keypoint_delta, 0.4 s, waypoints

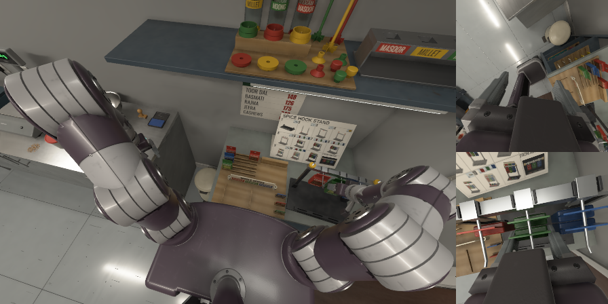R 513 755 270, 15 88 45, 95 0 -32, 62. L -336 592 334, -1 100 1, 81 0 59, 94. Base. Camera 983, 0 85 53, 100 0 0

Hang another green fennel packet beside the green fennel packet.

R500499499487499506515500497 L499500499 B500499500
